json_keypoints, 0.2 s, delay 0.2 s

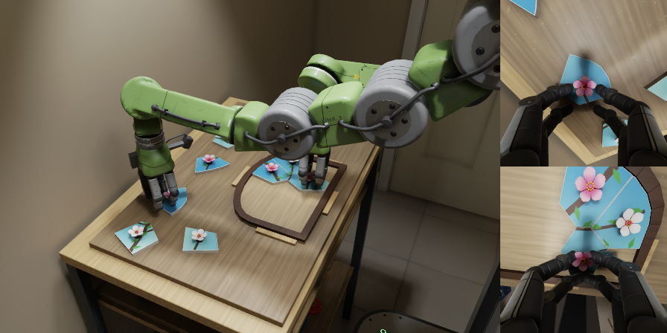R 372 -2 884, 0 2 -100, 15 -99 -2, 13, tips 19 -15 146, 18 14 145, -18 5 142, -18 -6 142. L 658 204 878, 0 -1 -100, -82 57 -1, 32, tips 18 24 146, 18 -24 146, -18 -24 147, -18 24 146. Base. Camera 112 830 1566, 36 -71 -60, -90 -44 -2
{"right": {"points": [372.2, -3.6, 1003.7, 369.2, 14.8, 883.9, 374.0, -18.3, 883.4], "thumb": [18.7, -15.3, 145.9], "index": [18.4, 14.2, 145.5], "middle": [-18.4, 5.2, 142.3], "ring": [-18.4, -5.7, 142.5]}, "left": {"points": [657.5, 204.9, 998.4, 636.5, 219.2, 878.2, 679.6, 189.3, 878.6], "thumb": [18.5, 24.4, 146.3], "index": [18.4, -24.1, 146.4], "middle": [-18.4, -24.0, 147.0], "ring": [-18.4, 23.9, 146.4]}, "base": [0.0, 0.0, 0.000]}

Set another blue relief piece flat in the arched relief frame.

{"right": {"points": [372.1, -3.6, 1003.2, 368.8, 15.9, 883.5, 374.0, -19.4, 882.9], "thumb": [18.6, -16.3, 145.9], "index": [18.4, 15.9, 145.5], "middle": [-18.4, 7.1, 142.6], "ring": [-18.4, -6.3, 143.0]}, "left": {"points": [657.7, 204.9, 998.2, 649.0, 210.7, 878.1, 667.1, 198.1, 878.2], "thumb": [18.5, 12.8, 146.3], "index": [18.4, -11.9, 145.4], "middle": [-18.4, -11.4, 145.6], "ring": [-18.4, 11.5, 145.5]}}
